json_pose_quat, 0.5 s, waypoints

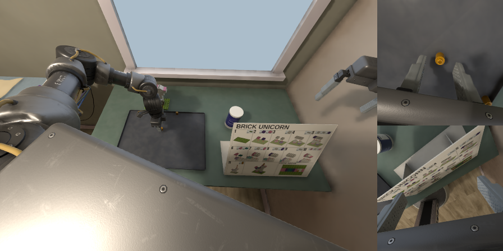R 543 -287 426, 0 0 -100, 0 -100 0, 110. L 437 342 49, 0 0 -100, 95 32 0, 43. Head 23 58. Camera 113 26 737, 48 20 -85, 39 -92 0
{"right": {"position": [0.543, -0.287, 0.426], "rotation": [0.000, 1.000, 0.000, 0.000], "gripper": 0.110}, "left": {"position": [0.437, 0.342, 0.049], "rotation": [0.001, 0.583, 0.813, 0.001], "gripper": 0.043}, "head": [0.400, 1.019]}

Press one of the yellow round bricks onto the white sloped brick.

{"right": {"position": [0.543, -0.287, 0.427]}, "left": {"position": [0.437, 0.342, 0.023], "rotation": [0.000, 0.599, 0.800, 0.000], "gripper": 0.032}}
